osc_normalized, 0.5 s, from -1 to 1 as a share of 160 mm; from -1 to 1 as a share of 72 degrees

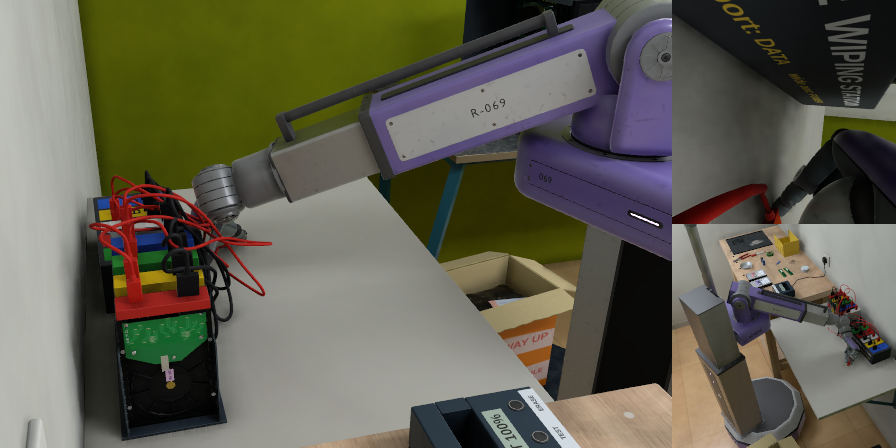R 368 -502 14, -70 -21 -68, 32 -95 -3, 0, tips 14 36 122, 17 60 122, 7 33 78, -8 29 71, -16 30 60. Base. Camera 914 566 604, -52 -74 -43, -82 57 2

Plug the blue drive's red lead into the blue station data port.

[0.004, 0.002, 0.194, 0.000, 0.000, 0.000, 0.99, 0.000, -0.049, 0.019, -0.015, 0.053, 0.017, 0.000, -0.002, -0.023, 0.001, -0.003, -0.019, -0.005, 0.007, -0.011, 0.000, 0.000, 0.000]
